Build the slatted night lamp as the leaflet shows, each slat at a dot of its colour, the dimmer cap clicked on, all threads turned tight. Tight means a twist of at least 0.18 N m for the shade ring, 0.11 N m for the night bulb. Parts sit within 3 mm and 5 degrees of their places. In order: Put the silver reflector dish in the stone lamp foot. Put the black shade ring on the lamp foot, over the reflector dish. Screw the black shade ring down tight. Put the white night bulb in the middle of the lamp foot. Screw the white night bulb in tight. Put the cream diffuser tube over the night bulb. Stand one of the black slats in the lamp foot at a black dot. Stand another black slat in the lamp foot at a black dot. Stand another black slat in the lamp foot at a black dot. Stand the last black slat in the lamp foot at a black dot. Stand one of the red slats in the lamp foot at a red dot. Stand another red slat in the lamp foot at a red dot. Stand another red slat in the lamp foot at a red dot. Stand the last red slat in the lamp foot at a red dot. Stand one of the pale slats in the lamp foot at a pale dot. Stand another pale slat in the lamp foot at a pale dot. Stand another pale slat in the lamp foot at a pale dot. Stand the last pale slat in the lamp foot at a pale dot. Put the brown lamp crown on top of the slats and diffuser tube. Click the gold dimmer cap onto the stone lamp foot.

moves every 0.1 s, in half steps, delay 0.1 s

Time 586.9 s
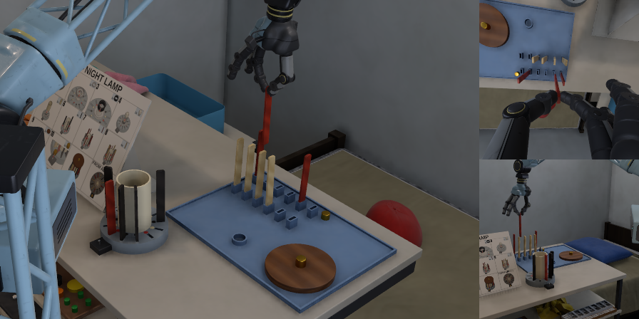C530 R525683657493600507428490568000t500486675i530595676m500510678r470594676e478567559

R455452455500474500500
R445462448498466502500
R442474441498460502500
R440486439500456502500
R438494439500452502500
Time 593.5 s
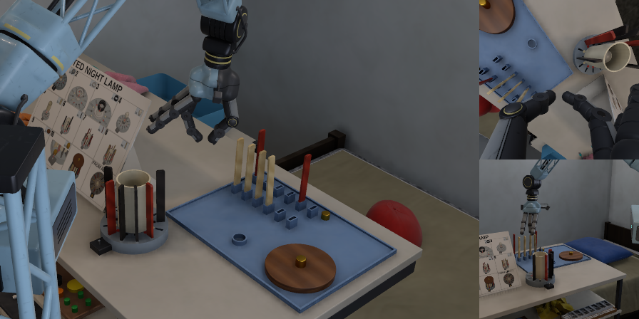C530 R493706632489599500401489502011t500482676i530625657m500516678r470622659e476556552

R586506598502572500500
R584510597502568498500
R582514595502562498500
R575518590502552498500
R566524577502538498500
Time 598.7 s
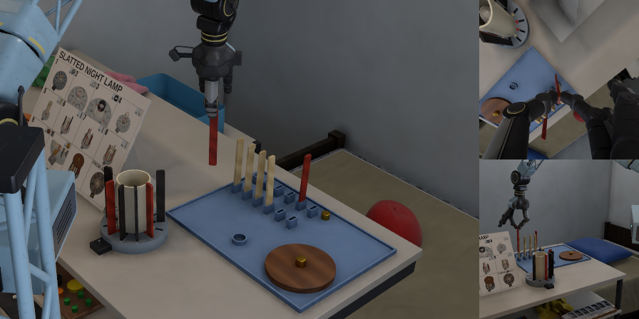C530 R489700650503599510520490597000t500487675i530597676m500510678r470599675e441554568

R411510450498582500500e391474506
R411510450498580500500e391482504
R411512450498578500500e391488502
R411516450498574500500e393492501
R409518450498566500500e400498497
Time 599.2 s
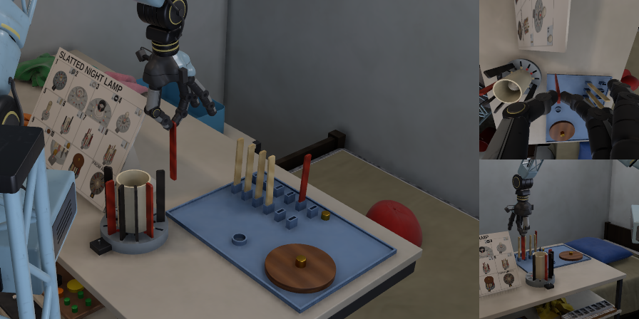C530 R467702638508600506577490563000t500487675i530597676m500510678r470599675e418549568

R414524455498554500500e412502497
R432530463500538500500
R455534473500524500500
R477538486
R492532497498502500500
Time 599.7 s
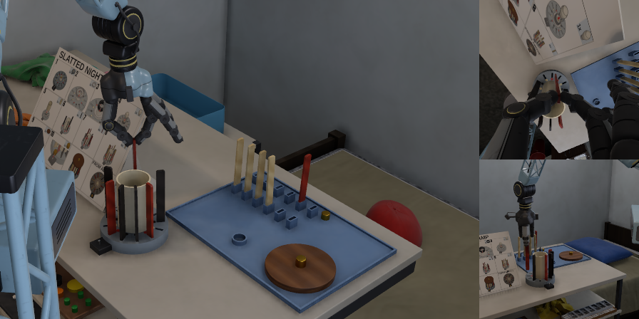C530 R448709627509600503597490523000t500487675i530597676m500510678r470599675e399549568

R500518500
hold
hold
hold
R500502500
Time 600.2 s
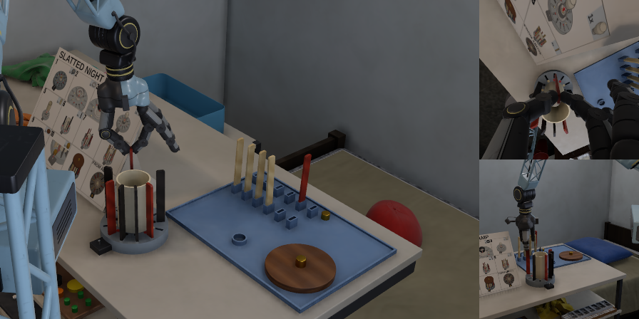C530 R447713626510600502597490523000t500487675i530597676m500510678r470599675e399552570

R498502496502502502500
R499502494502504502500
R500504496
R500508500
R500510500
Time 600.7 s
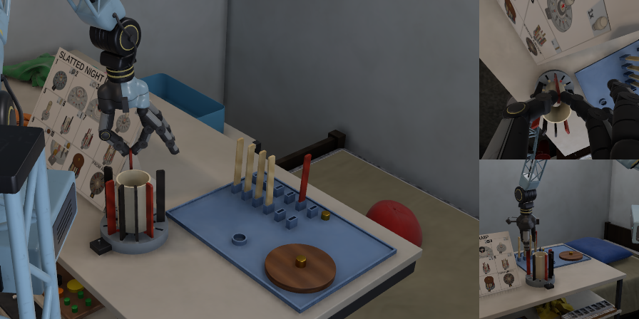C530 R447714625509600502597491521000t500487675i530597676m500510678r470599675e400552570

R500508500
R500508500
R500510500
R500510500
R500510498
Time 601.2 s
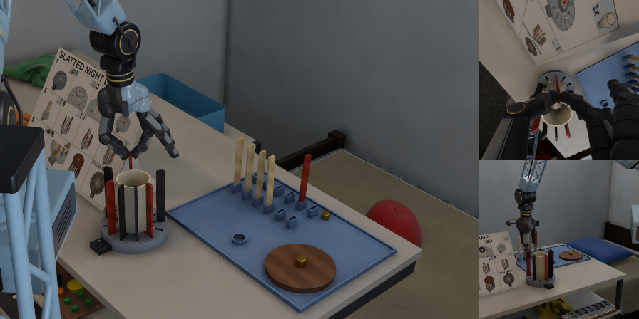C530 R447717626509600502597491521000t500487675i530597676m500510678r470599675e400554571

R500510498
R500508500
hold
R500500500
hold
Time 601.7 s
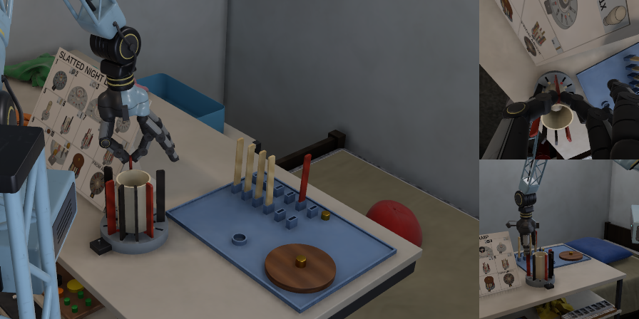C530 R447719625509600502597491521000t500487675i530597676m500510678r470599675e401555572

hold
Rt500508497m500487495
Rt500501499m500498499
Rt500499500m500501500
hold
Rt500499500
Rt500499500m500500499
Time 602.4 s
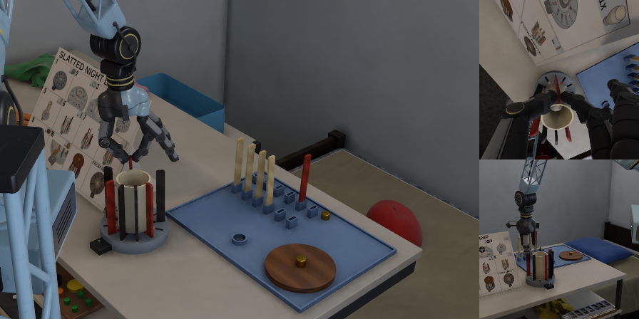C530 R447719625509600502597491521004t500485675i530597676m500512678r470599675e401555572

Rt500498500m500502500
Rt500498499m500502499
hold
Rt500499500i500512494m500502500r500511494
R500498500i500517490r500518488
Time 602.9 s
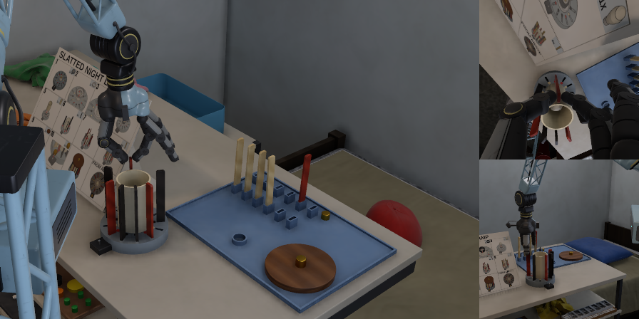C530 R447719625509600502597491521008t500483675i530597676m500514677r470599675e401555572

R500490500i500516490r500518488
R500480500r500513490
R500466498i500514488r500510492
R506460501r500507494
R520460504500504502500
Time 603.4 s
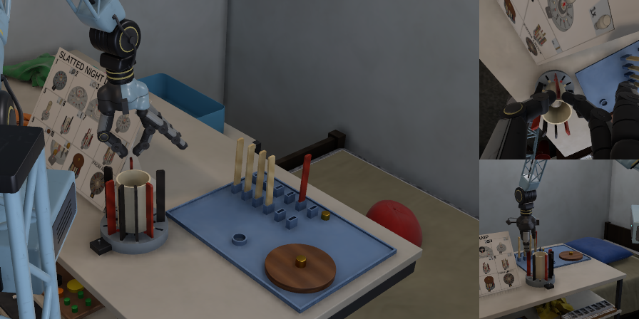C530 R447714625509600502597491521009t500482675i530614666m500515678r470621661e400552570

R542468506500508502500
R571476510498514500500i500509492
R597482514498520500500r500501499
R613490518500528500500i500505496
R625494517500534500500i500504497
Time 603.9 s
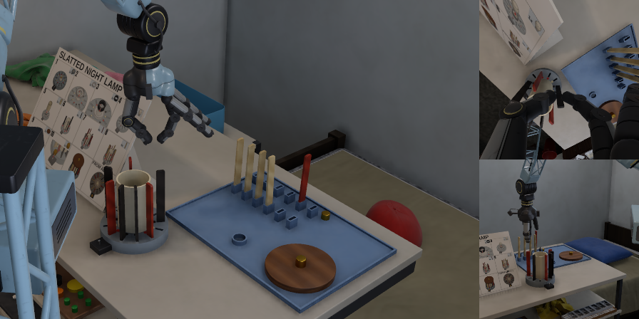C530 R464706628508600501599492509009t500482675i530623659m500515678r470624658e406551570

R627496518500538500500i500501499
R627498520500540500500
R627502520502542500500e559556532
R629502520502542500500i500502498
R627504520500542500500t500499501i500502498
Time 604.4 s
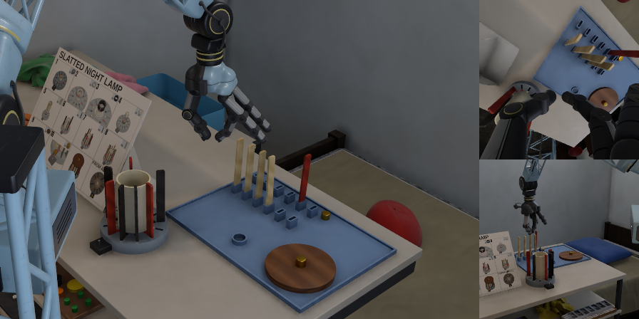C530 R498706633507600498596493472009t500482675i530623659m500515678r470624657e421563577

R627504520500542500500
R627506518502542498500
R625508517502538498500i500503497
R625512517502534498500
R619518519502530500500
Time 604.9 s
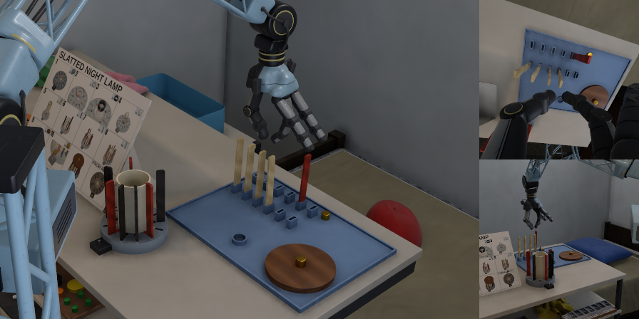C530 R531707638505600495579493439011t500481676i530623659m500515678r470624657e442581583

R603522515502522500500
R579524510502516498500
R548528507502508498500
R522528504
hold
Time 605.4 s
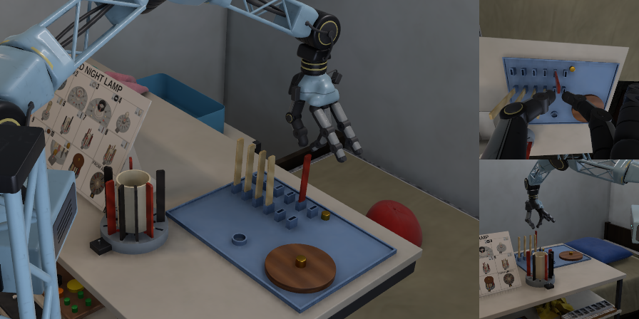C530 R553714641504600494568493427011t500481676i530623659m500515678r470624657e462600582

hold
R500498500
R500500500500502500500
hold
hold
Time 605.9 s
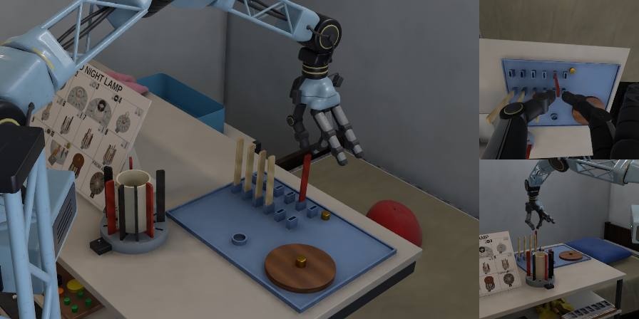C530 R553715641504600495568493427011t500481676i530622659m500515678r470624657e464602582

R498510500500500498500t500498500m500503501
R500522498498500498500
R500530498498500498500m500503500
R500526498498500498500m500501500
R498514500
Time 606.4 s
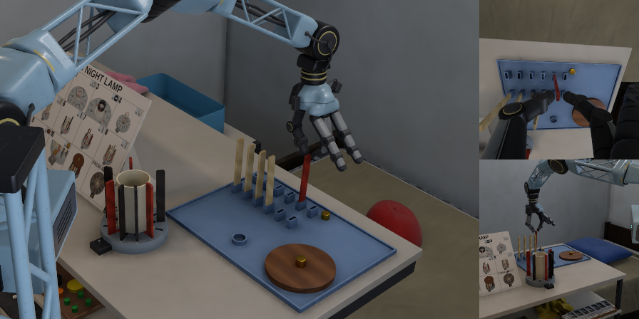C530 R553720641505600494567492427015t500480676i530622659m500518678r470624657e463605583

hold
R500500500
hold
Rt500503500i500502498m500498500
Rt500506500m500495500
Rm500495500
Rt500506500m500494500
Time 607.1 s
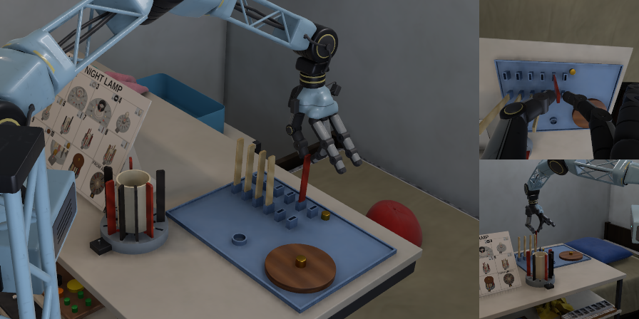C530 R553721641506600494567491427010t500483676i530622660m500515678r470624657e463606583

Rt500506500m500494500
Rt500506500m500494500
Rt500504498m500494497r500499501
Rt500508496i500499500m500486493r500494505
Rt500513493i500496504m500478488r500493506
Ri500493506m500478489r500492506
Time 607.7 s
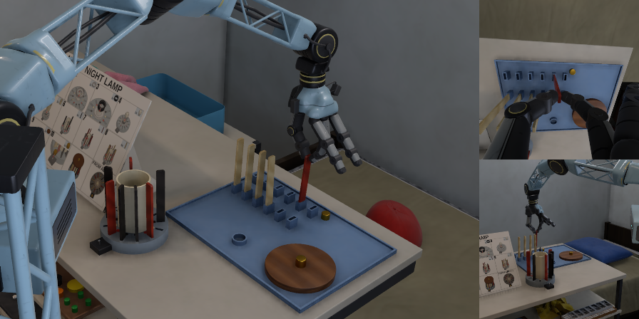C530 R553721641506600494567491427001t500487676i530619662m500511678r470622660e463606583

R500500500t500514493i500493505m500477489r500492506
R498500504t500514494i500493505r500492506
R495500508i500493505r500492505
Ri500493505r500492505
R500498502r500492505e492506503
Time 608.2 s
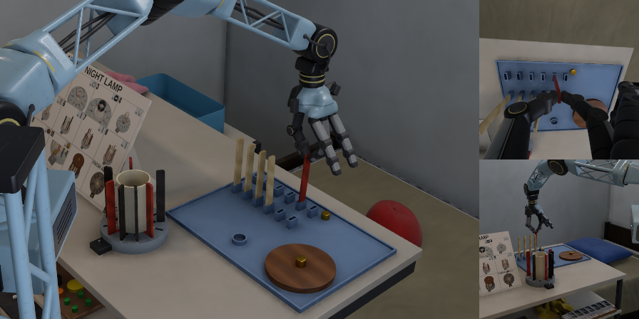C530 R553721642506600494567491427000t500488676i530610668m500511678r470611667e463606583

R500482500i500498501r500492505e490492501
R498466500i500501499r500492505
R500452500r500493504
R500446500
R498436502
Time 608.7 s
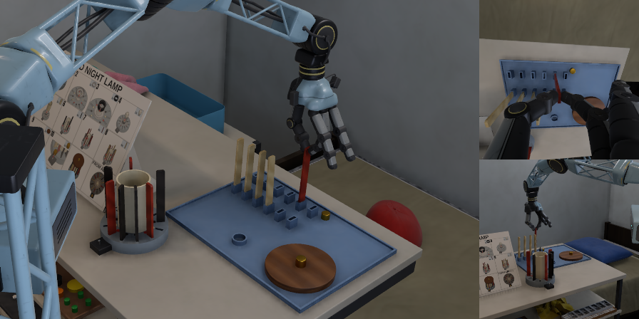C530 R552715642506600494567491427000t500488676i530603673m500511678r470600675e462603583

R494424499
R488412497
R480410496498498500500
R472418497
R462428494500496500500
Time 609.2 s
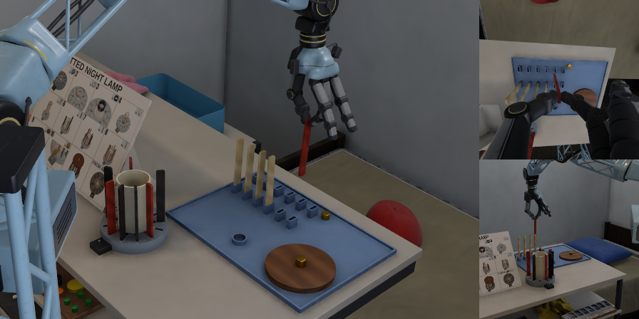C530 R550695641506600494568491427000t500488676i530603673m500511678r470598676e457589581

R455436491500494500500e448444496
R445440490498492500500e442444496
R429450490498492500500e437440491
R417458487498488500500e429436486
R409472484498486500500e425440486
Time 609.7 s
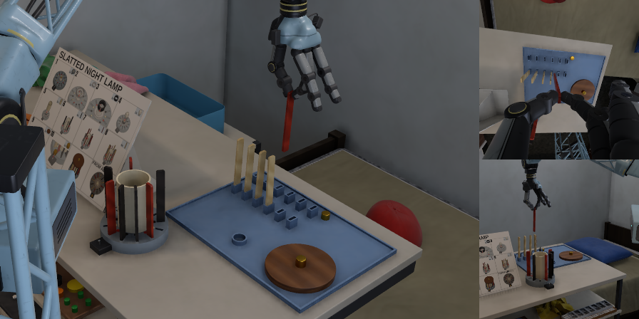C530 R534677639507600494572491432000t500488676i530603673m500511678r470597676e439569578

R405482486498484500500e425444484
R397496485498482502500e424448480
R389504482498478502500e424450478
R382512479498476502500e422452476
R375520481500476500500e422456474
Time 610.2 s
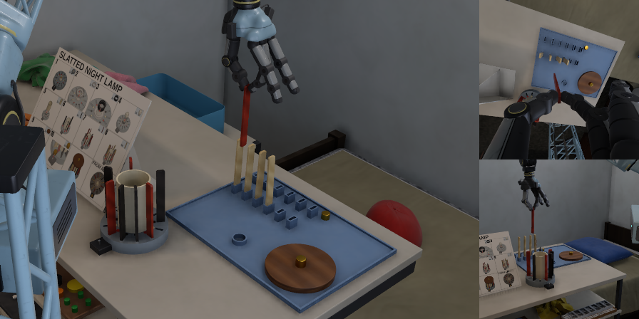C530 R510675635508600495582491443000t500488676i530603673m500511678r470597676e422557574

R375530481498478500500
R379534481498478500500
R387540482498480502500
R397546481500484502500
R411554484500488502500
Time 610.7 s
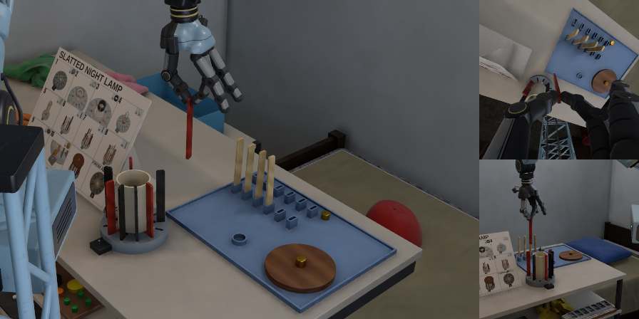C530 R478683630509600496592490462000t500488676i530603673m500511678r470597676e404548567

R425558488500490500500
R437564491498492500500
R451570491500494500500
R464574494
R478574496
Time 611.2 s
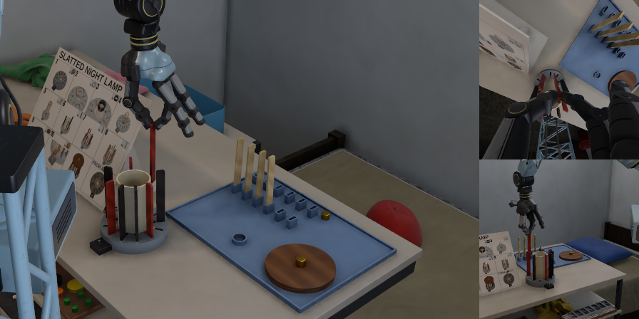C530 R459699627510599497595490470000t500488676i530603673m500511678r470597676e395550568

R490562499
R496548498
R500526498
hold
hold
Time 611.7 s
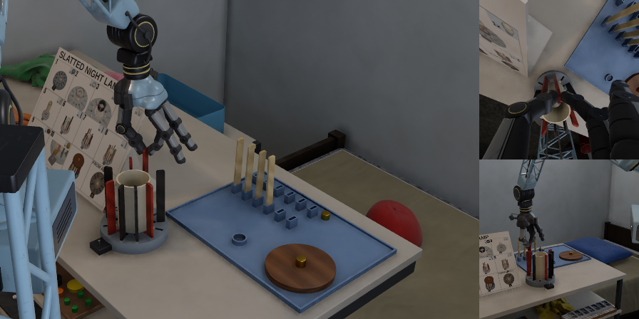C530 R456714626509600497595490470000t500488676i530603673m500511678r470597676e396558574

hold
hold
R498500498496500500500
R496500496494500497500
R496504496
R498506496
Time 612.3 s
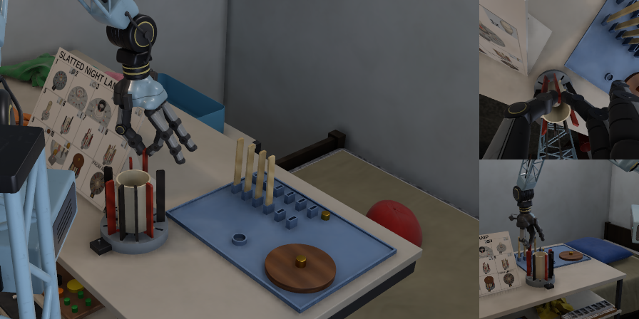C530 R455714626510599495595489471000t500488676i530603673m500511678r470597676e395559574

R500508498
R500510500e495510506
R500512500
R500512500
R500510500
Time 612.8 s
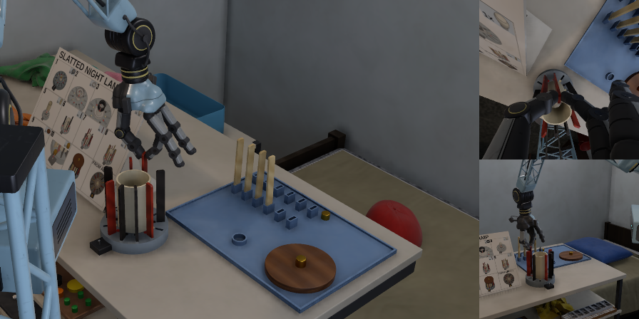C530 R455716625511599495595488471000t500488676i530603673m500511678r470597676e394561575

R500508500
R500506500
hold
hold
hold
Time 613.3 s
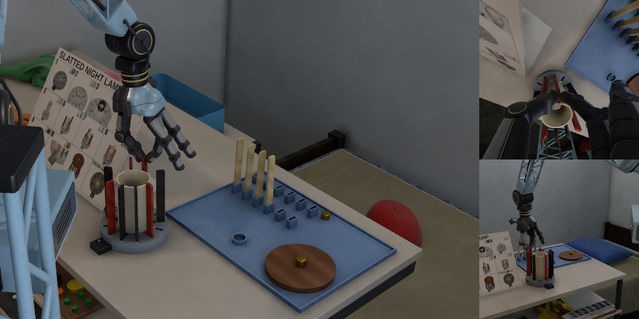C530 R455718625511599495595488471000t500488676i530603673m500511678r470597676e394562576

Rt500510495i500504498m500483492
Rt500503499i500501499m500494498
Rt500499500i500499500m500501500
Ri500499501
Rt500499500
Rm500500499
Rt500497500i500502499m500502500r500503498
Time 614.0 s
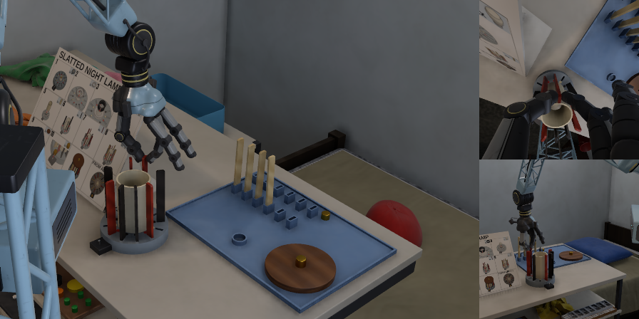C530 R455718625511599495595488471004t500486676i530604673m500513678r470597676e394562576

Rt500496499m500503499
Rm500503500
Rt500498500i500508494m500501500r500512493
R500498500r500516490
R500492500i500514490r500518488
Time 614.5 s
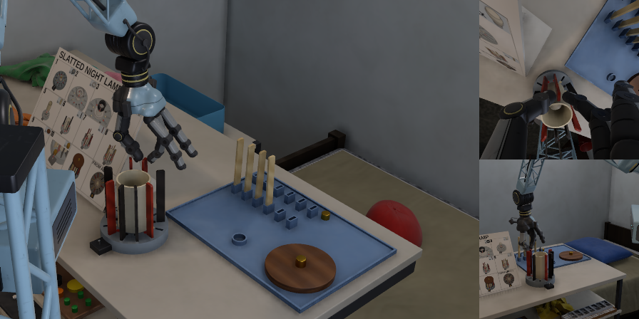C530 R455718625511599495595488471011t500482676i530608671m500516678r470605671e394562576

R500482500i500512491r500514489
R500470500r500510492
R502460500i500505496
R513458507500502500500i500505496r500504497
R529464515500504500500i500505496
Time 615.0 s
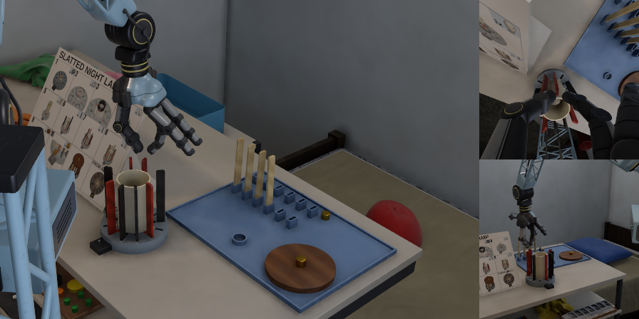C530 R455711626511599495595488471011t500482676i530618663m500516678r470623658e393558574

R555472530500510502500i500505495
R578480543500518502500i500504496
R597490555502526502500
R606498562502530502500i500503497
R612502562504534502500
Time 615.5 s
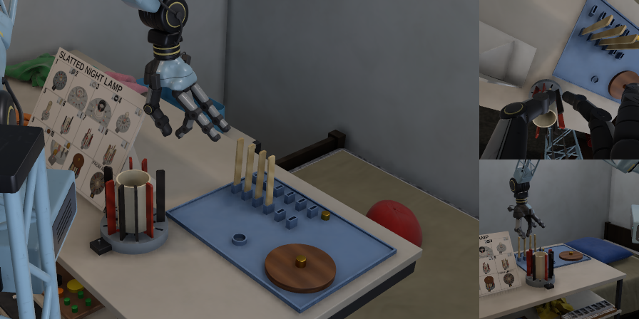C530 R474705636508599494589490456011t500482676i530620661m500516678r470625657e402562577

R612506562504536502500
R612510562504534500500i500503497
R608516560504530500500i500503497e579584531
R595524552504524500500i500503497
R576530542504518500500i500506494
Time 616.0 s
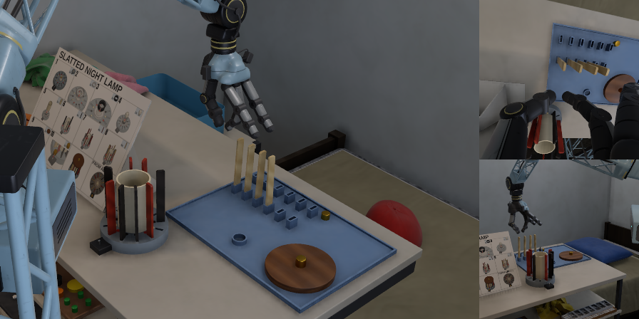C530 R503708652505600493572492431011t500482676i530618663m500516678r470625657e423582587

R551532528
R527534515504504498500
R507522507
hold
hold
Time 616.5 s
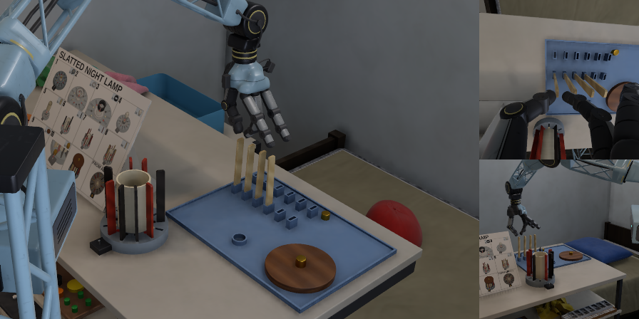C530 R513715658504600495567493426011t500482676i530619662m500516678r470625657e434596590

hold
R500512500t500498500m500502500
R498522500498502498500
R498528498m500502500
R498526500498502498500
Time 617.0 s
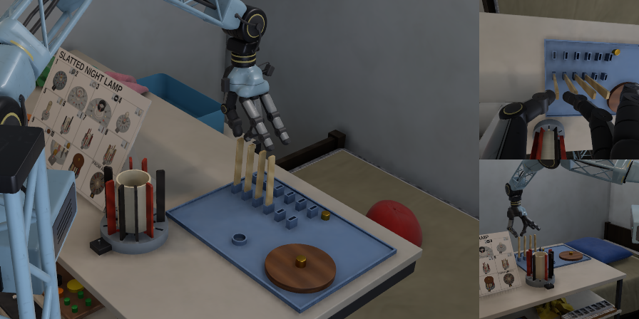C530 R512718658505600494567492426013t500481676i530619662m500517678r470625657e434597590

hold
R500506500
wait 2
Rt500502500m500498500
Rt500505500m500495500
Rm500495500
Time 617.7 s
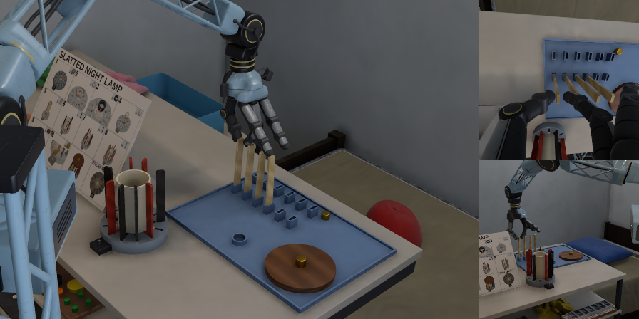C530 R512721658506600494566491425012t500481676i530619662m500516678r470625657e434600591

Rt500505500m500495500
Rt500505500m500495500
Rt500505500m500495500
Rt500503499m500496498
Rt500507496i500503497m500488494r500496504
Rt500512494i500499501m500480490r500493506
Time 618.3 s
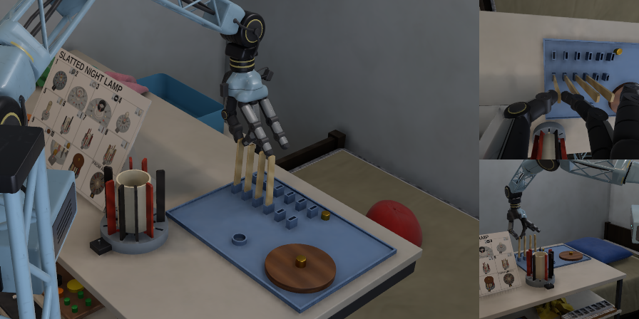C530 R512721658506600494566491425003t500486677i530619662m500512679r470625657e434599591

Rt500513493i500495504m500478489r500493506
Rt500513494i500494504r500492506
R498500504i500494505r500492506
R495500508i500494504r500492506
R495500508i500492505r500492505
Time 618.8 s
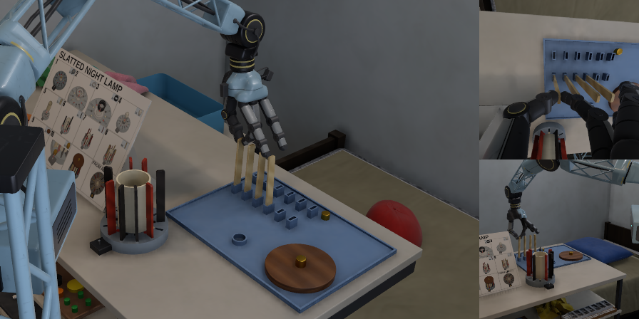C530 R512721658506600494566491425000t500487675i530612667m500511678r470615665e434600591

R498496504r500492505
R500480500i500495503r500493504
R500464500i500495502r500492504
R500454500
R498452498i500496502r500494503
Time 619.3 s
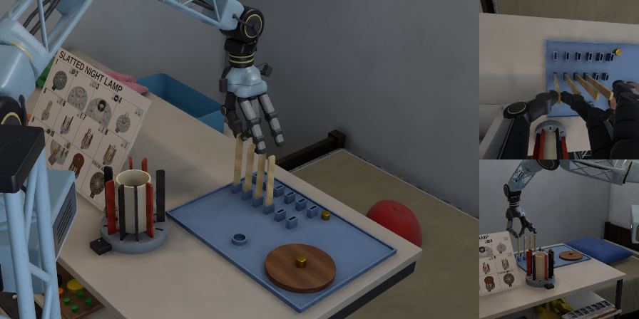C530 R512717659506600494566491425000t500487675i530603673m500511678r470604672e433598591

R489454491i500495502r500494503
R474458479498500500500i500494503
R450466460e443446490
R428476444
R411484432
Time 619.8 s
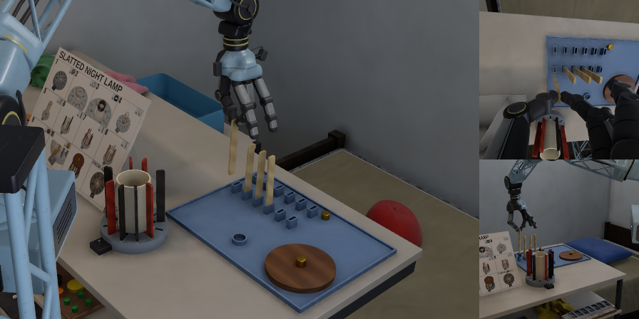C530 R506706654506600493566491425000t500487675i530596676m500511678r470596676e426586588

R401488425498498500500
R398496421
R398502421498498500500
R402508423498498500500
R409514428
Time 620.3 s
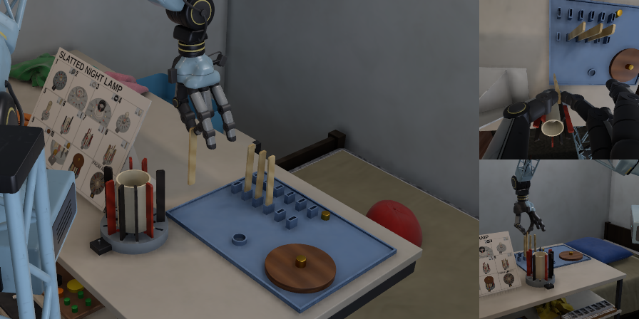C530 R481704635506600494567491426000t500487675i530594677m500511678r470595676e405566580

R426524442
R448532460e464498494
R472536479
R489536491
R498524498
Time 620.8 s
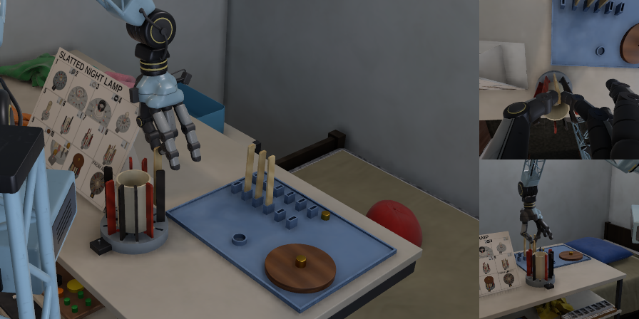C530 R464711622507600493567491427000t500487675i530594677m500511678r470595676e394561576

hold
hold
hold
hold
R498500498496500500500
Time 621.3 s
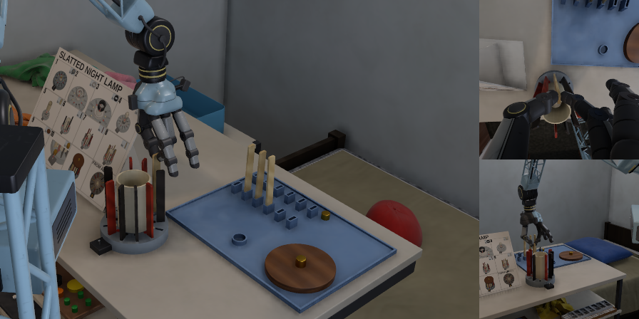C530 R463714621506600493567490427000t500487675i530594677m500511678r470595676e394563577

R494502495494500497500
R494504497
R498506500
R502508498
R502510498
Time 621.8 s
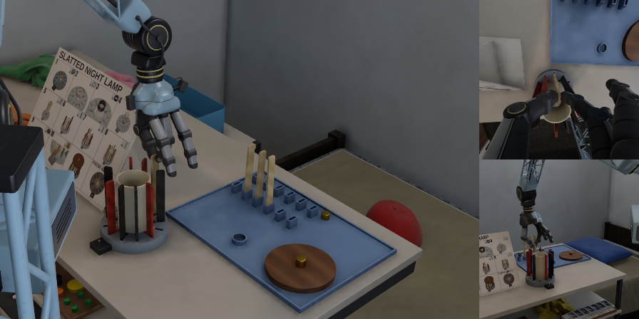C530 R462715621508599490567488427000t500487675i530594677m500511678r470595676e392565577

R500510500
R500510500
R500510500
R500510500
R500506500
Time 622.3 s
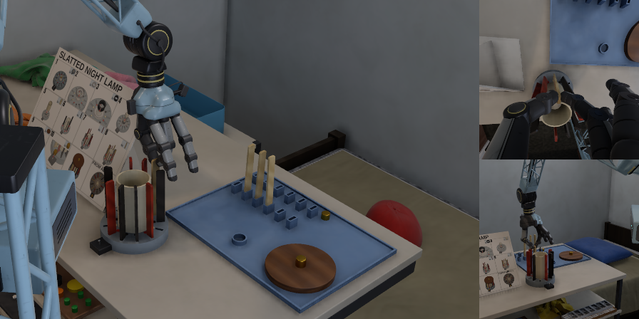C530 R463718621508599490567488427000t500487675i530594677m500511678r470595676e393566579

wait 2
Rt500510496m500484493
Rt500503499m500494498
Rt500499500m500501500
hold
Rt500499500
Rm500500499
